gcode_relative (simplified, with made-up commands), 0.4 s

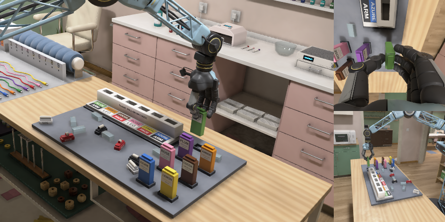R 939 27 1015, 3 1 -100, 92 39 4, 19, tips 0 -21 175, 30 20 178, 0 21 178, -30 20 178. Camera 172 -1129 1692, 43 79 -44, 89 -44 8

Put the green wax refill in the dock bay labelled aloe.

G91 G1 X-32.4 Y73.4 Z40.5 A0.0 B-0.2 C0.0 S4.2
